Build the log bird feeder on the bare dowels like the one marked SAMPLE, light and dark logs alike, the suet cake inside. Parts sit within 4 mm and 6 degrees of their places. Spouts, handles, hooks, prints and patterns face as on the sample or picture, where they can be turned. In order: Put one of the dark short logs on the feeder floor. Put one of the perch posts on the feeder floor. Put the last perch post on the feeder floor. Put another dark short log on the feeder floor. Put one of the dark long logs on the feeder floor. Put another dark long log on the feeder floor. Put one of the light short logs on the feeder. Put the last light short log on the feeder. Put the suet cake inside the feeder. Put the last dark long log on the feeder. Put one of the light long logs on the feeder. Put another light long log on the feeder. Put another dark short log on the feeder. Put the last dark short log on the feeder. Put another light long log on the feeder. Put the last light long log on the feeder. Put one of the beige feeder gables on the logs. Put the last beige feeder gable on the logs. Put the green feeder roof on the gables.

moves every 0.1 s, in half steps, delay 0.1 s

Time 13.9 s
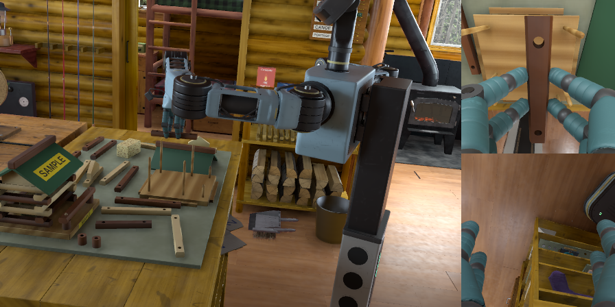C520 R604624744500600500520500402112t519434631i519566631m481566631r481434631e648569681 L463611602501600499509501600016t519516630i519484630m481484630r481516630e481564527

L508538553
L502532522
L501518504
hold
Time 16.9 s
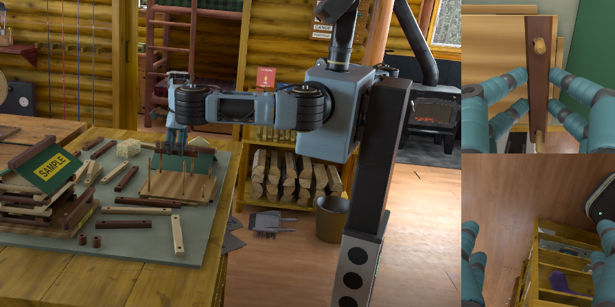C520 R604624744500600500520500402112t519434631i519566631m481566631r481434631e648569681 L464633609500600500510500599016t519516630i519484630m481484630r481516630e481573534

L502586496
L502570496
L502550496
L502532496
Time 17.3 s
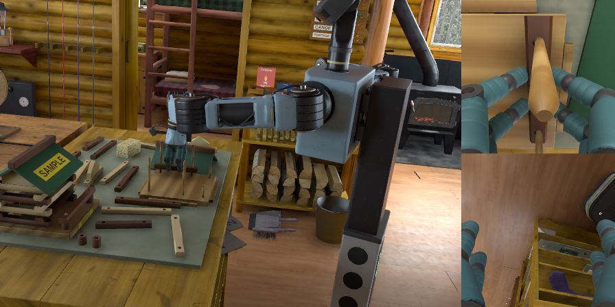C520 R604624744500600500520500402112t519434631i519566631m481566631r481434631e648569681 L464645609500600500510500600016t519516630i519484630m481484630r481517630e482579534

L500518497
hold
hold
hold
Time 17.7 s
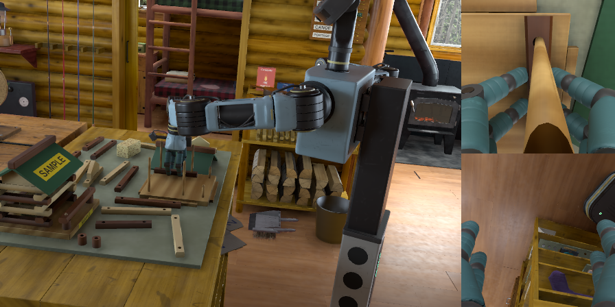C520 R604624744500600500520500402112t519434631i519566631m481566631r481434631e648569681 L464647609500600501510499599016t519516630i519484630m481484630r481517630e482580535

L500498497t500492497i500513495m500512495r500487495
L502494496t500499499i500502499m500502499r500498499
L502482496t500502500i500498500m500498500r500502500
L502464496t500503500i500496500m500496500r500504500
L499432493t500503500
L499404486t500503500i500496500m500496500r500503500
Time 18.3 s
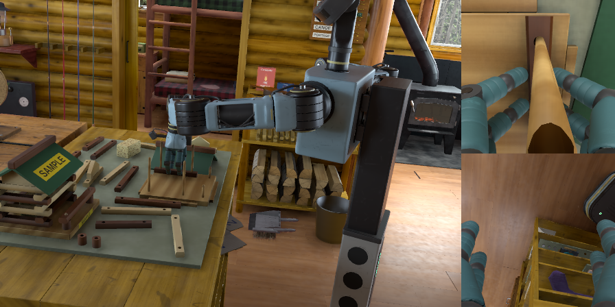C520 R604624744500600500520500402112t519434631i519566631m481566631r481434631e648569681 L464642609499600501510499599023t519520630i519481630m481481630r481520630e482578534

L492384465t500503501i500496501m500496501r500503501
L487380443t500503501m500496501r500503501
L481390417t500503501i500497501
Re500500500 L476404395e501454413
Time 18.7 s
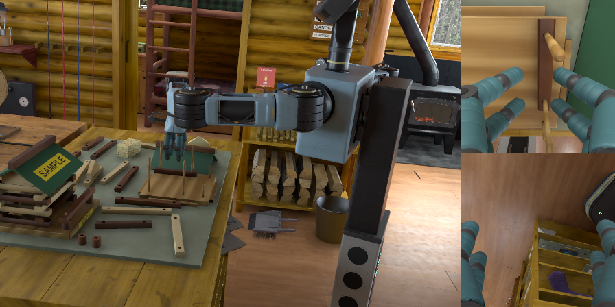C520 R604624744500600500520500402112t519434631i519566631m481566631r481434631e648569681 L462625602499600501510499599030t519523631i519477631m481477631r481523631e481570526

L472426378r500501500
L469442368r500501500
L467462362499498498500
L466476357
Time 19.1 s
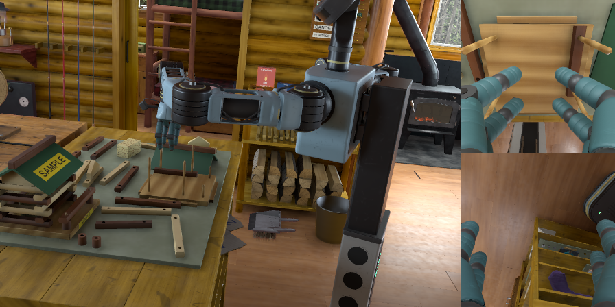C520 R604624744500600500520500402112t519434631i519566631m481566631r481434631e648569681 L458615586499600501510499599032t519524631i519476631m481476631r481524631e483565510

L466488355
L465496353499500498500
L465506353
L465512353
